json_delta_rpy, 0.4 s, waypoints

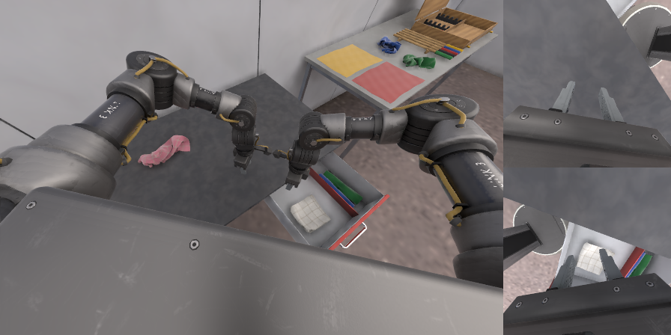R 435 -81 896, -1 1 -100, 99 -17 -1, 45. L 469 113 895, 0 0 -100, -99 16 0, 45. Base. Head 12 60. Camera 116 13 1522, 49 10 -87, 21 -98 0

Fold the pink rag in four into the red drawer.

{"right": {"position": {"x": -0.4, "y": 0.3, "z": 0.2}}, "left": {"position": {"x": -0.3, "y": 0.2, "z": 0.1}}, "base": {"forward": 0.0, "left": 0.0, "turn_left": 14.3}}
